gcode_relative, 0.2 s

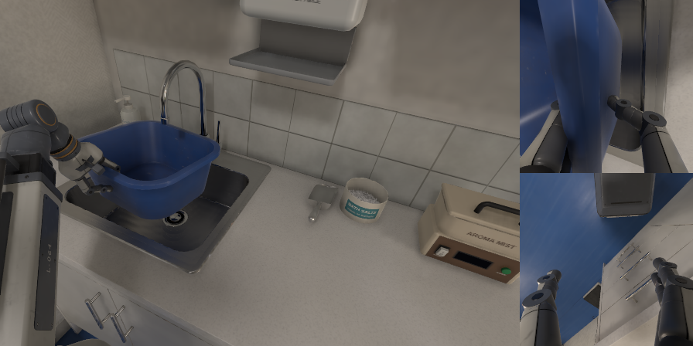R 441 -169 960, 0 0 -100, 0 100 0, 126, tips 0 -75 146, 12 74 147, -12 74 147. L 145 635 999, 36 23 -90, -73 -53 -43, 0, tips 0 9 143, 12 -6 145, -12 -5 145. Camera 269 -6 1471, 35 73 -59, 92 -37 9

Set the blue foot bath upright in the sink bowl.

T2 G91 G1 X2.7 Y0.7 Z-9.8 A-0.2 B0.2 C0.6 S0.0
T2 M100 (middle) 0.0 -1.4 0.3
